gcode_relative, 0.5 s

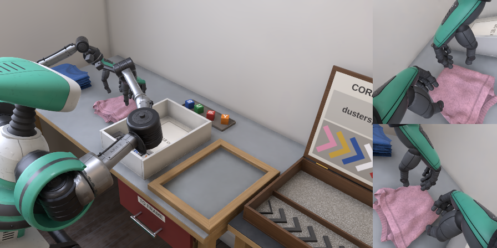R 614 184 80, -5 9 -99, 85 53 0, 34, tips 15 23 125, 21 71 125, 4 71 126, -12 72 122, -28 74 109. L 618 286 81, -5 -9 -99, -88 48 0, 33, tips 15 -23 124, 21 -71 125, 4 -71 126, -13 -71 121, -28 -74 110. Base. Camera -164 -936 873, 58 59 -56, 72 -69 2

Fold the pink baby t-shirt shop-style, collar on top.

T1 G91 G1 X-45.7 Y4.1 Z-7.3 A-1.2 B-0.9 C0.2 S33.3
T2 G91 G1 X-46.3 Y7.5 Z-8.9 A1.3 B-1.1 C0.0 S33.0
